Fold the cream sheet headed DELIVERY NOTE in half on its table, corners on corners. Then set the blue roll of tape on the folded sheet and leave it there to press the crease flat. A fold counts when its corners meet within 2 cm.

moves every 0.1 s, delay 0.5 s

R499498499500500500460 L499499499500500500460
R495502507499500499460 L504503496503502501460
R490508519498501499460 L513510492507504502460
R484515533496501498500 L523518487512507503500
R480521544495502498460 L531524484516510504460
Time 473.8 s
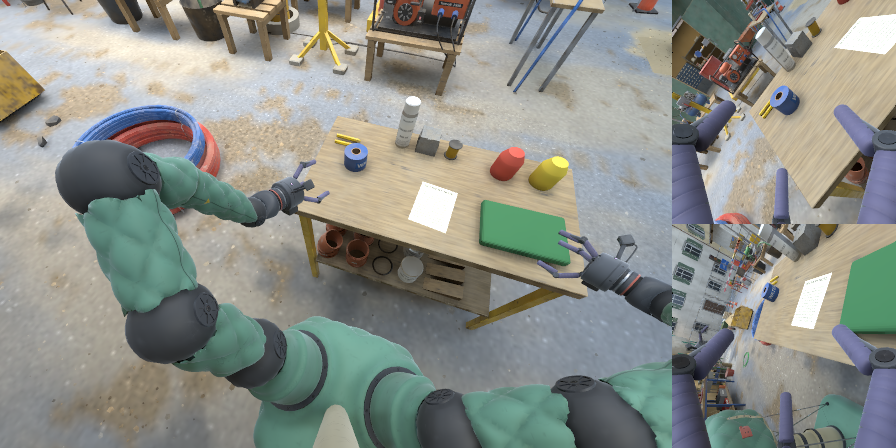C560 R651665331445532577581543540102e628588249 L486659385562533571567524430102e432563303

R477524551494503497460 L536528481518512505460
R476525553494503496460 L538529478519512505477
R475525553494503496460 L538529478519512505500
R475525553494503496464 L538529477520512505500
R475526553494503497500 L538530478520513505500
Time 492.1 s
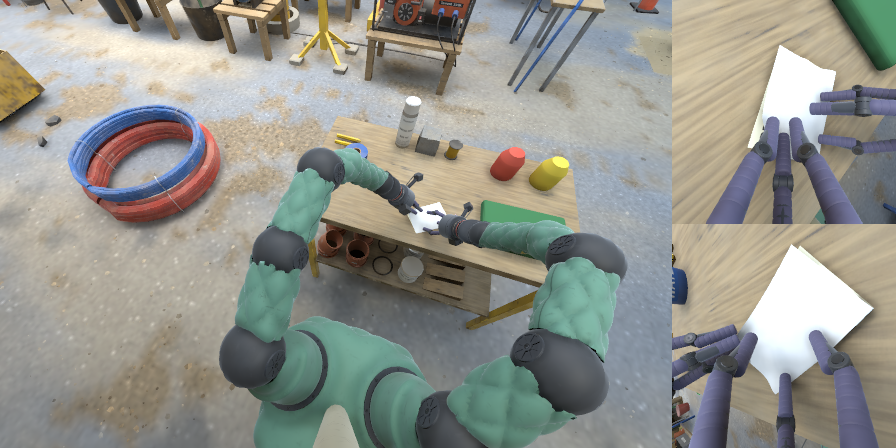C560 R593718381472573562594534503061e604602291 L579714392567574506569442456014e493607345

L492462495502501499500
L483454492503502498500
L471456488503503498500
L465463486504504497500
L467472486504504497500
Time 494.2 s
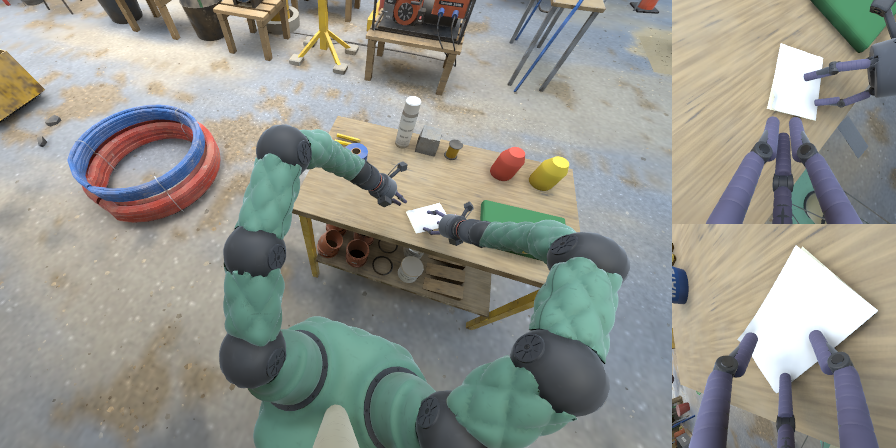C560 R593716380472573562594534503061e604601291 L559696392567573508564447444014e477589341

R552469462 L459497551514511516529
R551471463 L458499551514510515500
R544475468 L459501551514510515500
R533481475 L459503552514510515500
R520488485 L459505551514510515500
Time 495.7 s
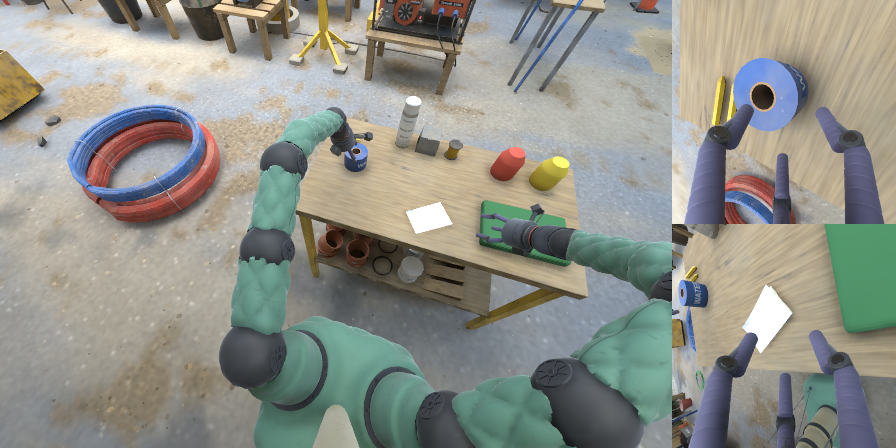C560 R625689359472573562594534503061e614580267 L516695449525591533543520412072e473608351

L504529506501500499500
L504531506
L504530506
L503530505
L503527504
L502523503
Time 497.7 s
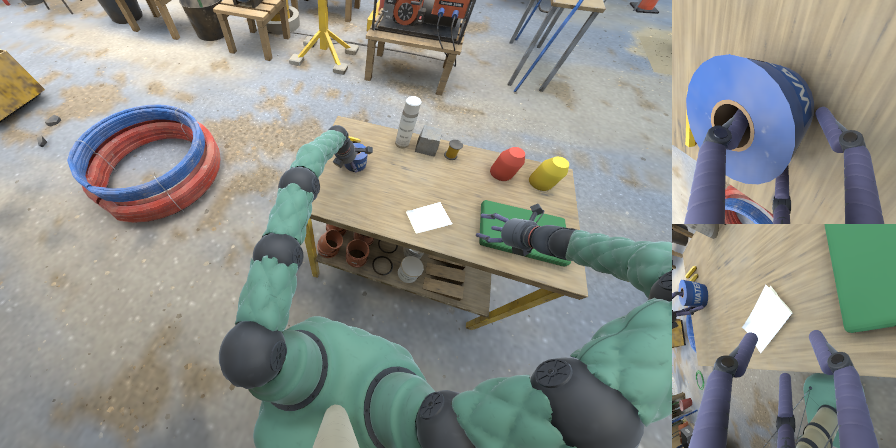C560 R625689359472573562594534503061e614580267 L519716454526590535543522412072e478631354

hold
hold
hold
hold
L499499498500500500460
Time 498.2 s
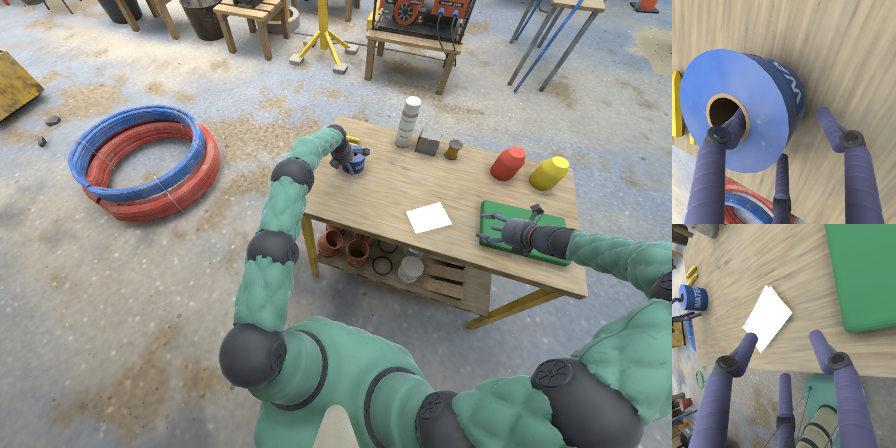C560 R625689359472573562594534503061e614580267 L514714448521593529542518411072e475622354

L499499498500500500460
L499499498500500500460
hold
L499500498500500500460
L499501498500500500460
L501500499500500500490
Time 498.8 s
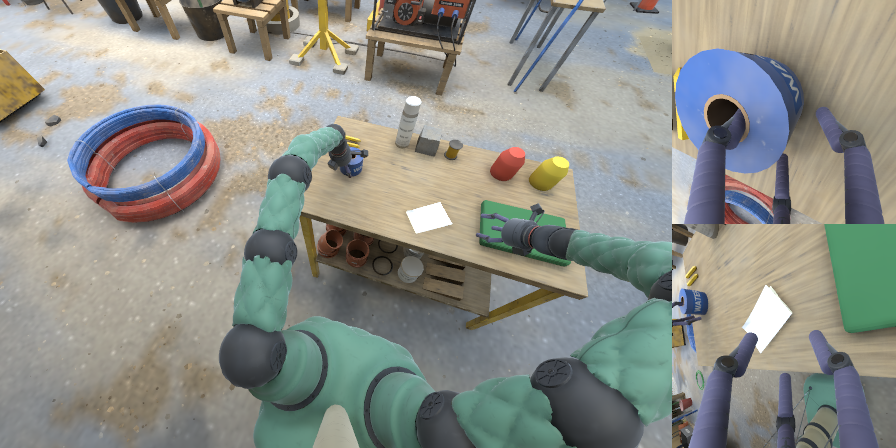C560 R625689359472573562594534503061e614580267 L512714446519595526541516410072e474620353

L504487498500502500490
L509472493499504501490
L520460482499507501490
L530455471499509502490
L541467460499509502490
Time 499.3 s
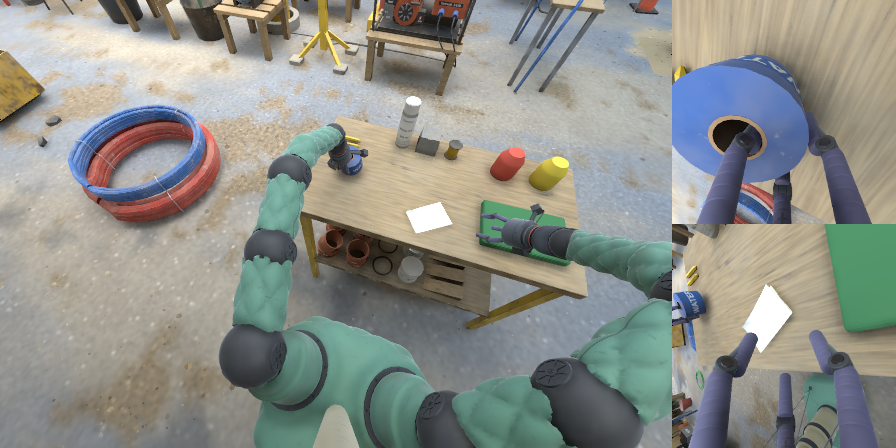C560 R625688359472573562594534503061e614580268 L512713446519595526541516410041e474620354

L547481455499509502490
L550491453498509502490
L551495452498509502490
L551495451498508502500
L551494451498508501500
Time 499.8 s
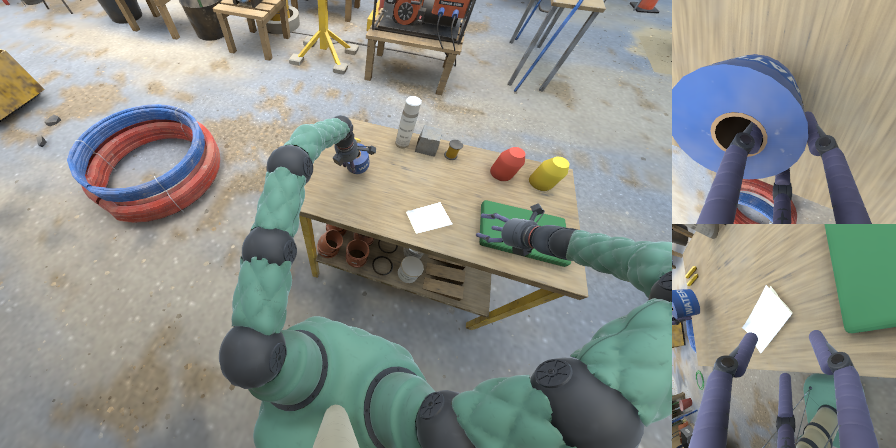C560 R625688359472573562594534503061e614580267 L519703439519596522533515407041e476611351

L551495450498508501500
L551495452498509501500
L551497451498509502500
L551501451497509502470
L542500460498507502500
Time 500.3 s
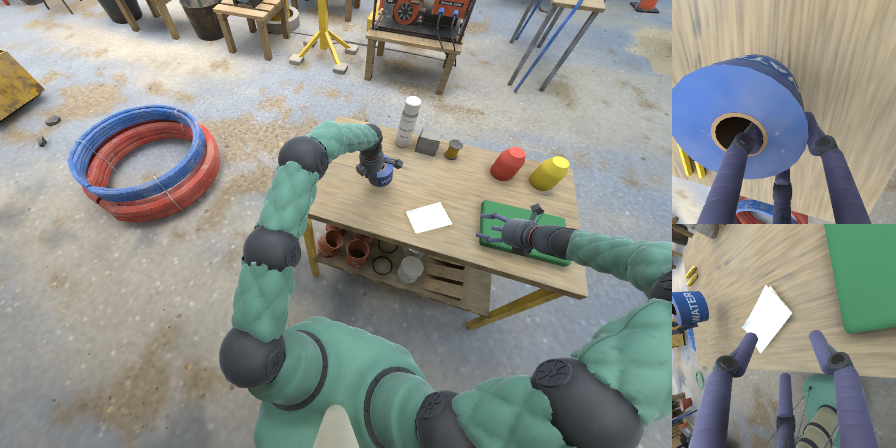C560 R625689359472573562594534503061e614580267 L540700419517597517521513403041e484599345

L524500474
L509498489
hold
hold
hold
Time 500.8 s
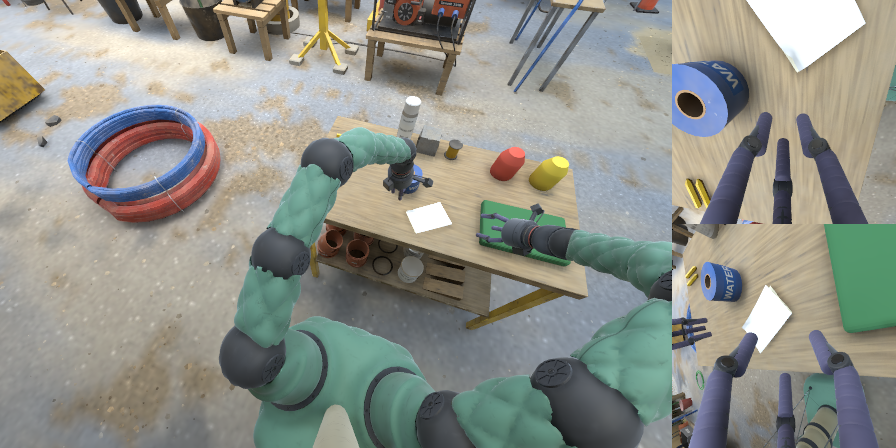C560 R625689359472573562594534503061e614580267 L563699399517598512508511401031e497595339

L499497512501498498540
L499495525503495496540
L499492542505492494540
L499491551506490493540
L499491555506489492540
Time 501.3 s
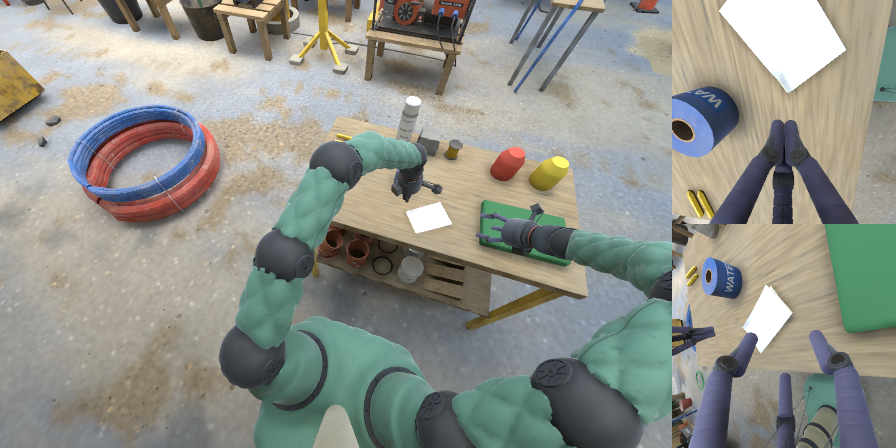C560 R624689359472573562594534503061e614580267 L567699395516598511506510401002e501594337

L499491554506489492540
L499492545505491493540
L499493533504493495529
L498495519503496497500
L498496509502498498500
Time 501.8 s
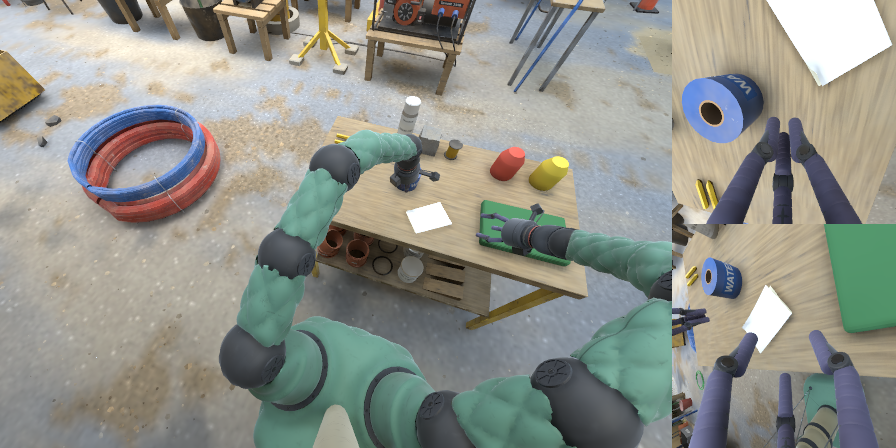C560 R625689359472573562594534503061e614580267 L567697409521596518516515402020e500599340

hold
hold
hold
hold
hold
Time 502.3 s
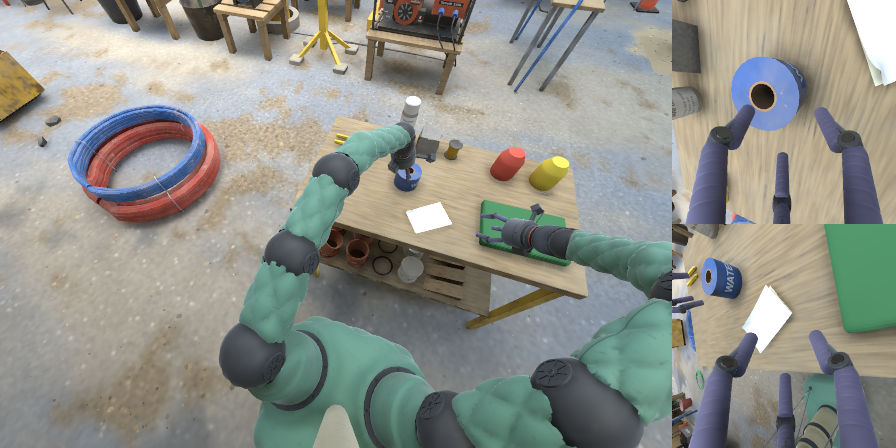C560 R624689359472573562594534503061e614580267 L567695425526593525528518406072e501608343

L500510499
L502522500
L503532500
L503533502
L503532503
L502531503
L502528503
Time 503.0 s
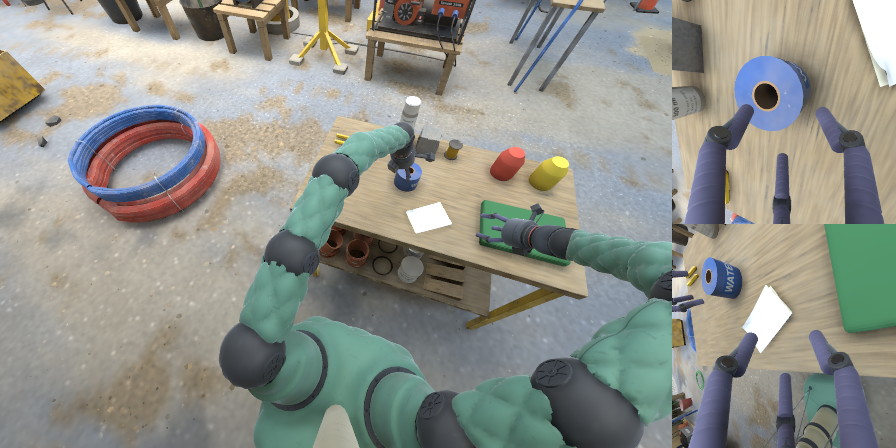C560 R625688359472573562594534503061e614580267 L568696426527593526528519406072e501609344

L502524502
L501515501
hold
hold
hold
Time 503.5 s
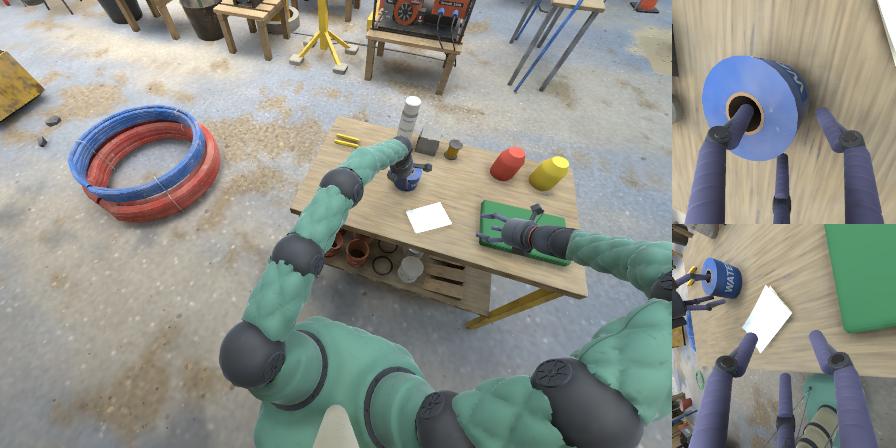C560 R624689359472573562594534503061e614580267 L569711427526593526528518406072e504621345

hold
hold
hold
L499498498500500500460
L499498498500500500460
L499498498500500500460
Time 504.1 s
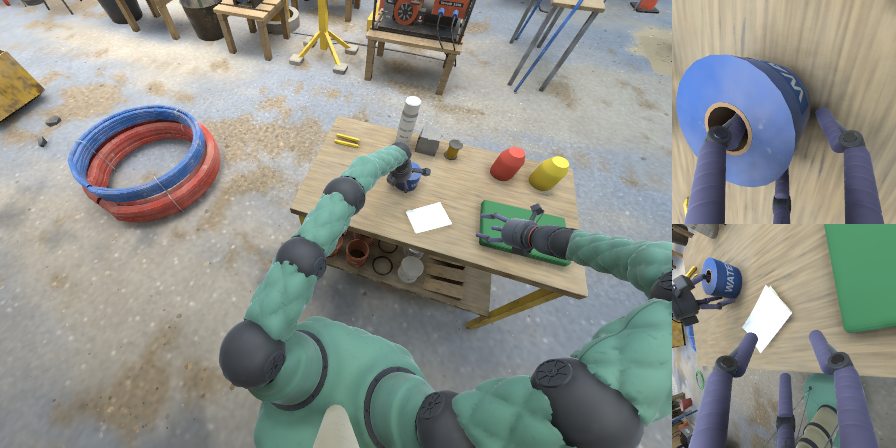C560 R624689359472573562594534503061e614580267 L570716428527593526528519406072e506629345

hold
L498498498500500500460
L498500499500500500490
L499501499501500499460
L499501499501500499490
L499496497500500499490
L499486496500500500460
L499478494500500500490
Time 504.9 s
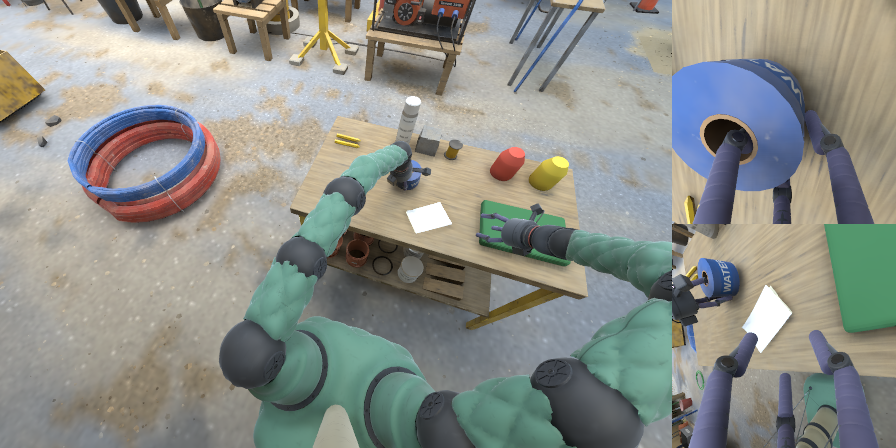C560 R625688359472573562594534503061e614580267 L570716428526593526528518406045e506629345

L500469495501500499490
L500469494501500499490
L499472494501500499490
L499479496500500500490
L499486497
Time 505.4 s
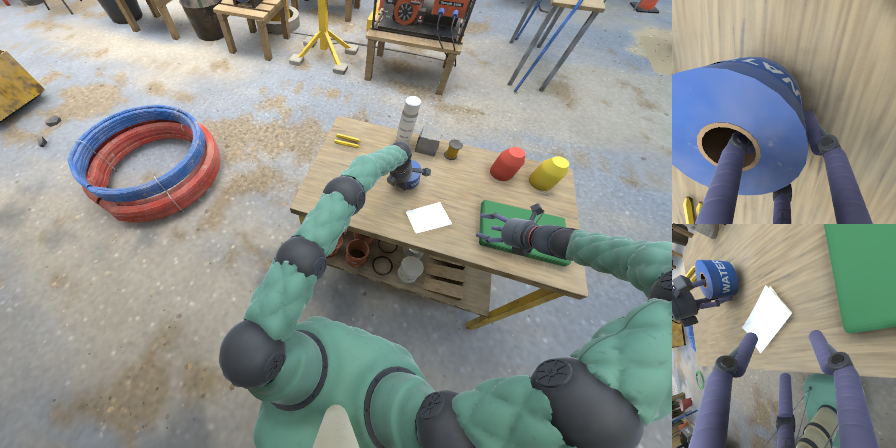C560 R624689359472573562594534503061e614580267 L570716427526593525528518406042e506628344

hold
L499495499501500499500
L498496499
hold
hold
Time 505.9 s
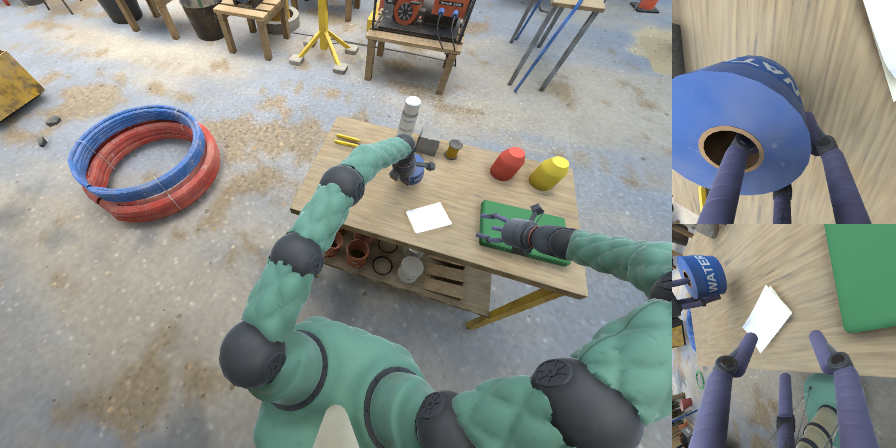C560 R624689359472573562594534503061e614580267 L571705425526593526528519406041e504618344

hold
hold
hold
hold
L498497500
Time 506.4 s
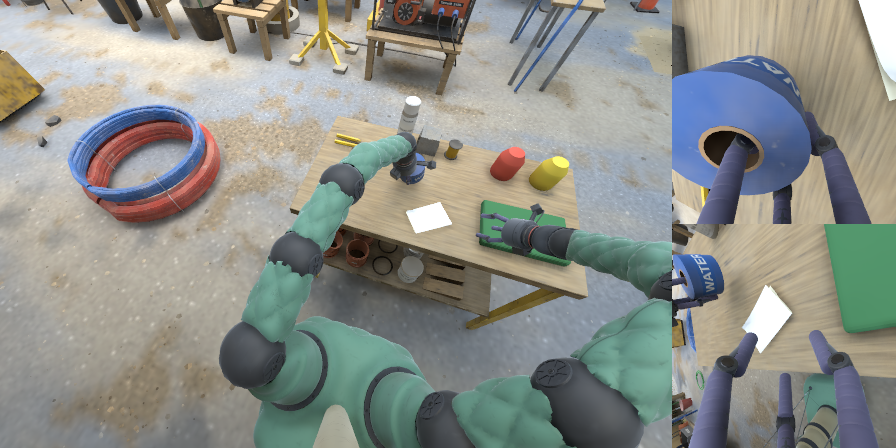C560 R624689359472573562594534503061e614580267 L571704425526593526528519406041e504617343

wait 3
L502496482499503502500
L506495465497506505500
L511494446494510508500
L512494435493512510500
L513494430492513510500
L513496429491513511500
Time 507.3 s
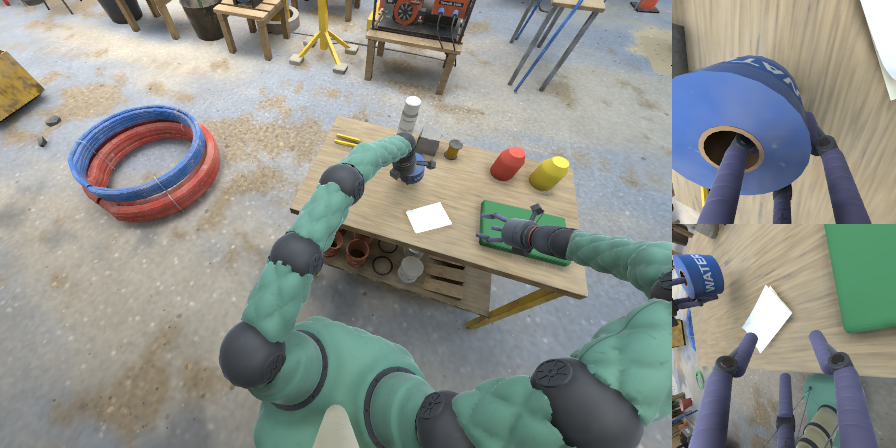C560 R624689359472573562594534503061e614580267 L571704425526593526528519406041e504617344

L512504433491512512500
L510514440491510512500
L506523457492507510500
L503526474494504507500
L500524489497501504500
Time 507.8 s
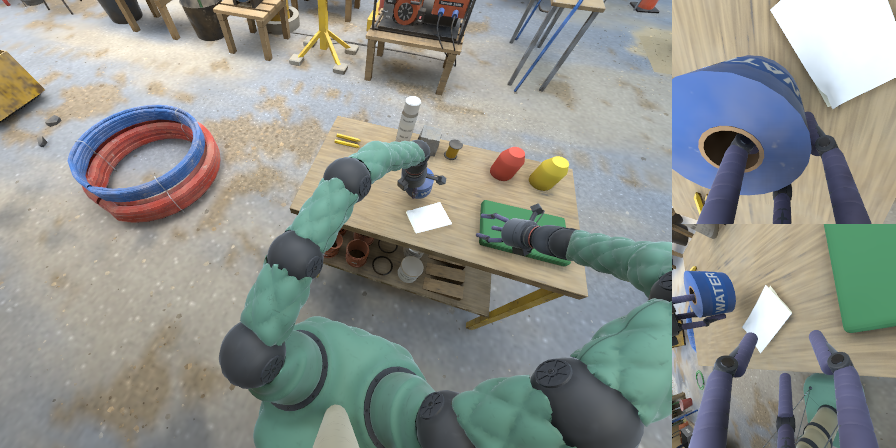C560 R624689359472573562594534503061e614580267 L575703405519597516513514402041e507607339

L499520495
L498511498
hold
hold
hold
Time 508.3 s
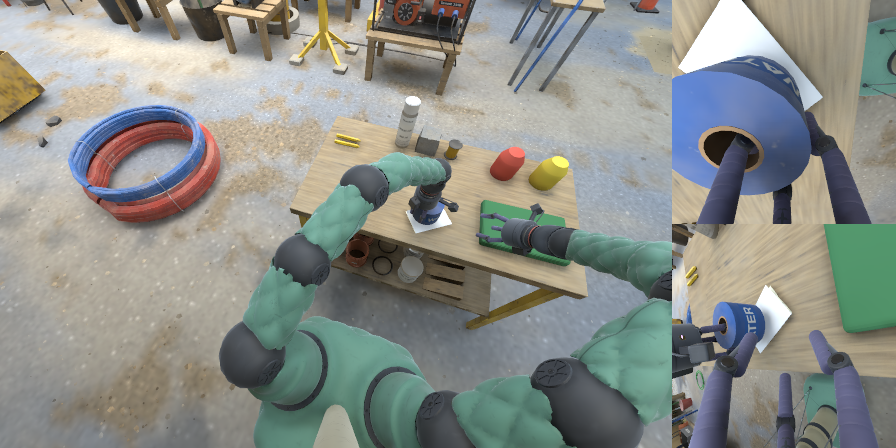C560 R624689359472573562594534503061e613580268 L579710383504600502499503400041e515608334

hold
hold
L499498499
L499499499500500500513
hold
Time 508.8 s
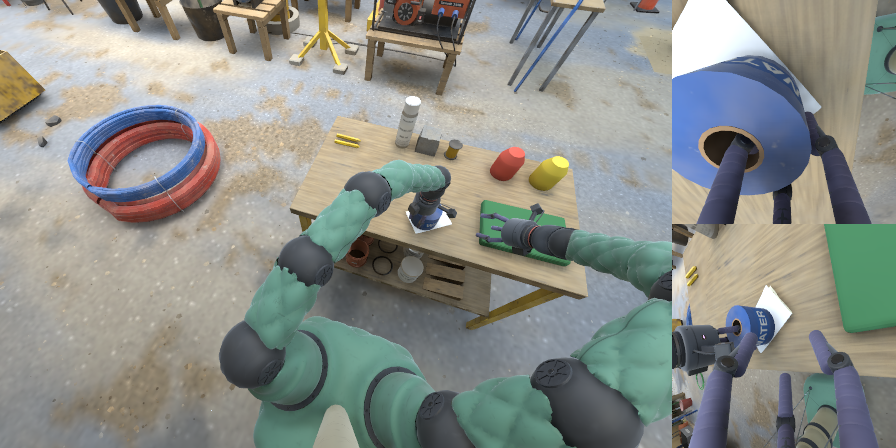C560 R624689359472573562594534503061e613579267 L579716382502600502499502400041e517612334

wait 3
L498499499
L498495499
L498481499
L498464499
L494448497501501498500
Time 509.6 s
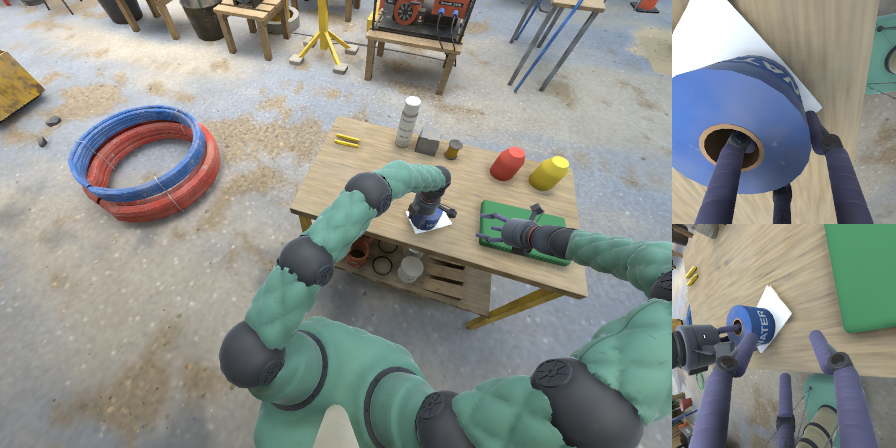C560 R624689359472573562594534503061e613580267 L579716383502600502499502400054e517612334

L488443493502503496500
L477450487503506492500
L466461481505508489500
L457469476506510486500
L453470473507512483500
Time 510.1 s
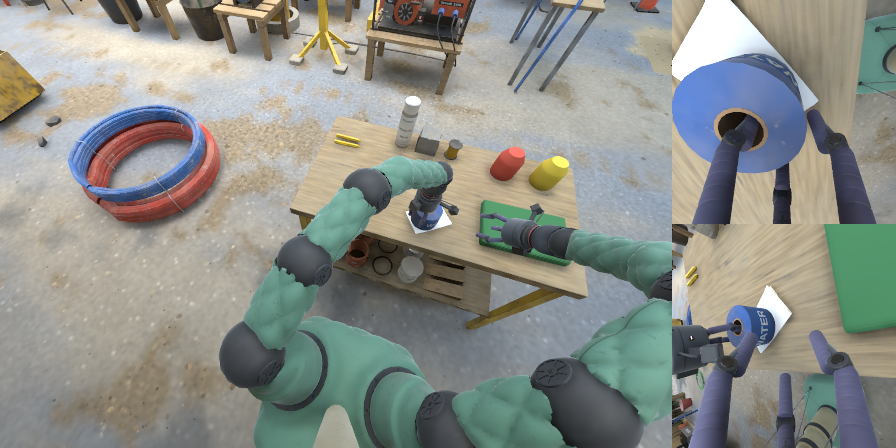C560 R624689359472573562594534503061e613580267 L579709382502600502499502400054e516609333

L457473474507511484500e444451487
L464478478506509487500
L476486485504506492500
hold
hold
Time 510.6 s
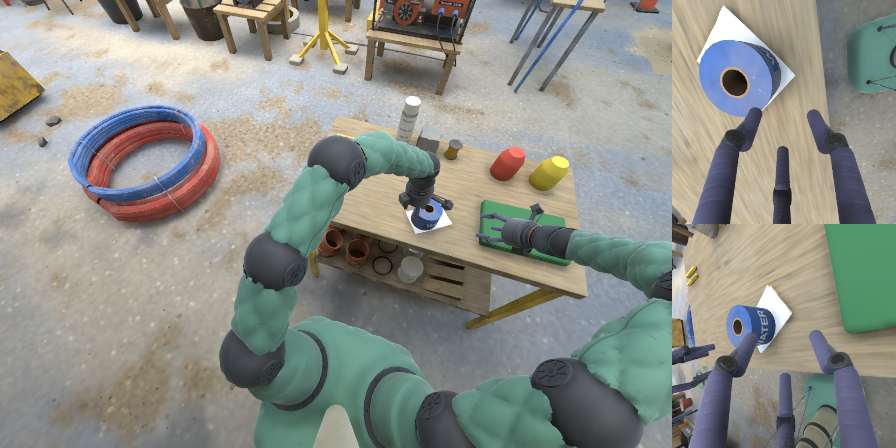C560 R624689359471573562594534503061e614580267 L568691376517598507489509401054e501585329

hold
L498498499
hold
hold
hold
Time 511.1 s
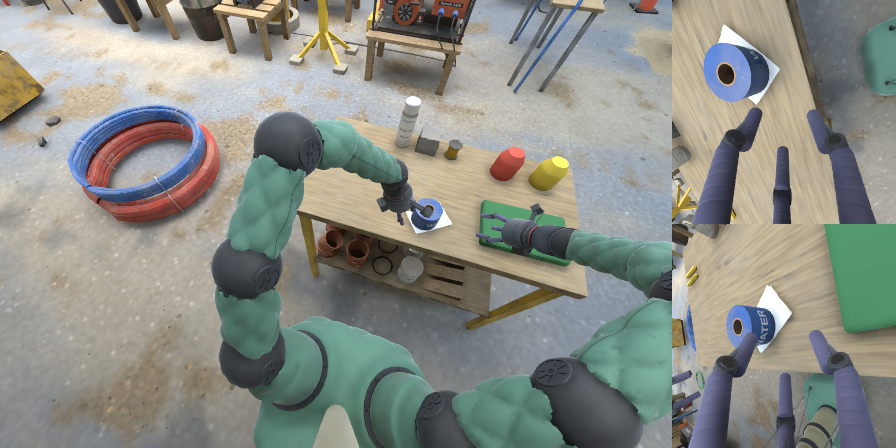C560 R625689359472573562594534503061e614580268 L557685370532594512481519404054e484569324

hold
hold
hold
hold
hold
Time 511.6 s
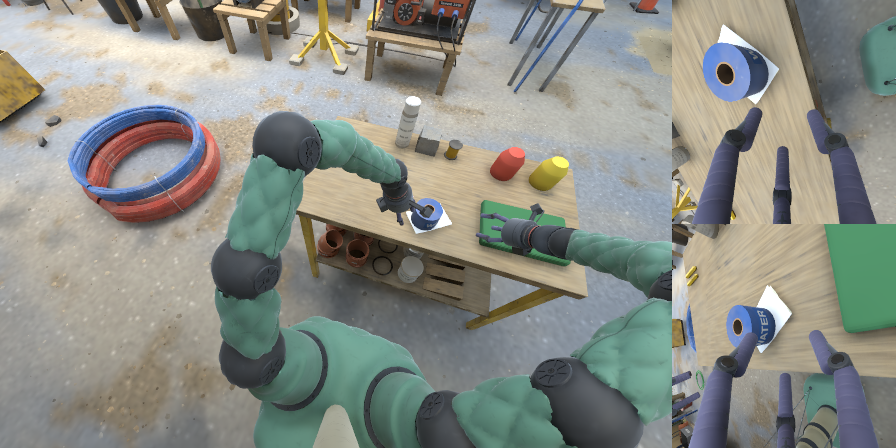C560 R625689359472573562594534503061e614580268 L557685369532594512481518404054e483569324

hold
hold
hold
hold
hold
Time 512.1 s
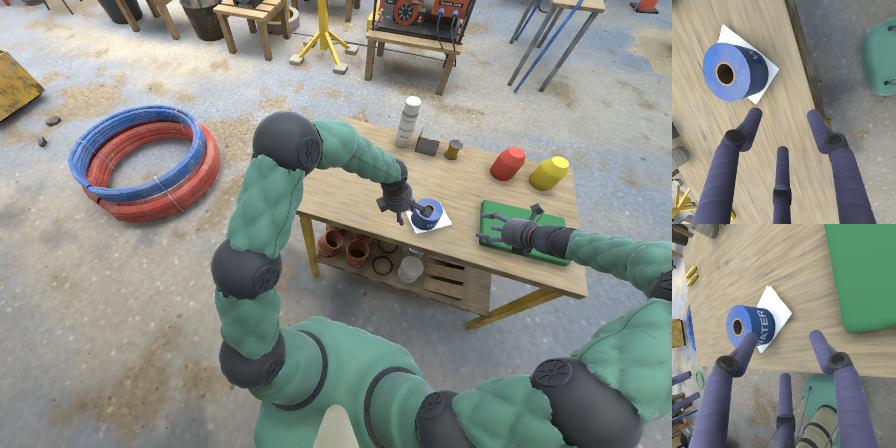C560 R625689359472573562594534503061e614580268 L557685369532594511481518404054e483569324

done
